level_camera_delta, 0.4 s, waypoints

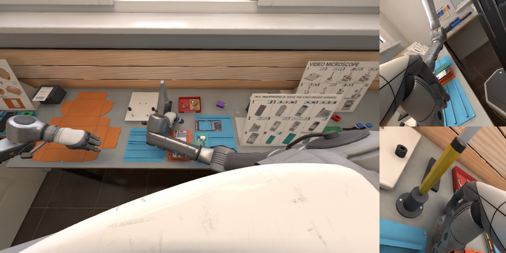R -110 743 433, 9 100 -2, 31 -1 95, 25, tips 15 23 122, 17 80 123, 7 47 79, -11 43 71. L -405 583 218, 31 95 0, -95 31 1, 0, tips 23 -48 87, 19 -51 134, 6 -47 80, -11 -44 71. Base. Head -18 60. Camera 744, 0 87 50, 100 0 0

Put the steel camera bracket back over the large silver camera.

R502499500500500500505t499495501i500501500m500500500r500500500 L500500500t500500500i500499500m500500500r500500500 B500500500 E501500
